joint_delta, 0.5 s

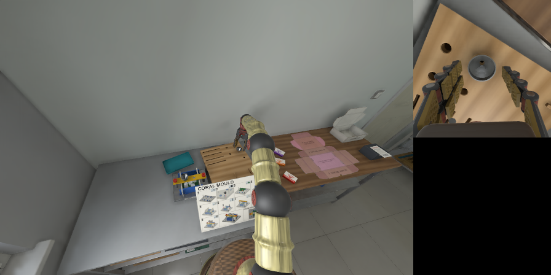R joints 13 63 14 41 0 63 32, 831 -177 950, 0 0 -100, -70 -71 0, 64. Torso joints 338. Base. Camera 65 180 1834, 71 -7 -70, -10 -99 0

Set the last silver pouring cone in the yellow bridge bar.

R500511496491500501500500 B500500500
